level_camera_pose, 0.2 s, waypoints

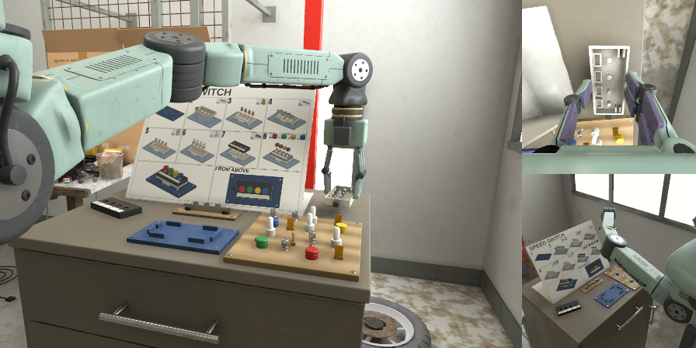R 181 203 785, 0 100 1, 93 0 -37, 51. Base. Camera 246, 0 22 98, 100 -1 0
R545551446500600501593500463051 B500500500

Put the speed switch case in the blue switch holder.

R545545435501600500587499450040
